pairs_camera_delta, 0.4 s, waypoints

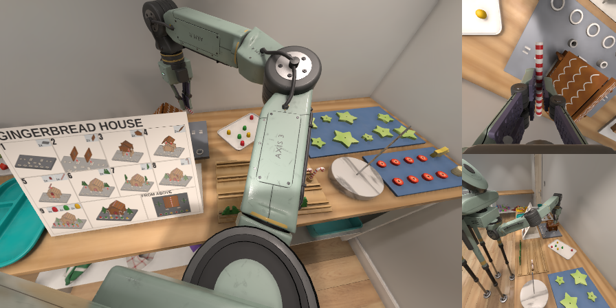R -171 -185 592, 0 64 77, -76 50 -41, 8. Base. Head 13 50. Camera 1343, 0 -64 -77

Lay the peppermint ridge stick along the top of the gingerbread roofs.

position x=-48 y=-1 z=-12 rotation rx=+0.1 ry=+11.3 rz=+13.6 grip=-1 | base forward=+0 left=+0 turn_left=+0.0
